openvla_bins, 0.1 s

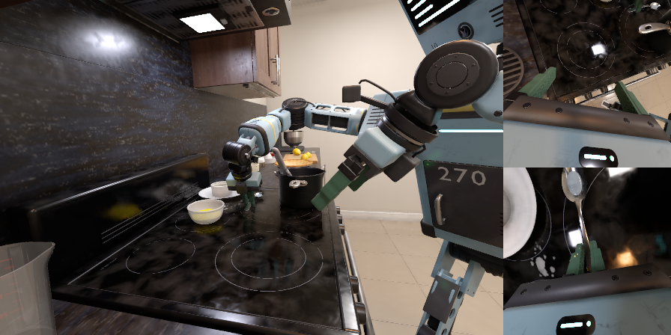R -7 126 870, 18 82 54, 95 0 -32, 13. L 146 39 401, -41 68 61, 71 -18 68, 110. Camera 304, -5 -98 -19

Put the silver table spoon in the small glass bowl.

125 120 121 128 121 127 0 128 128 128 128 128 128 254
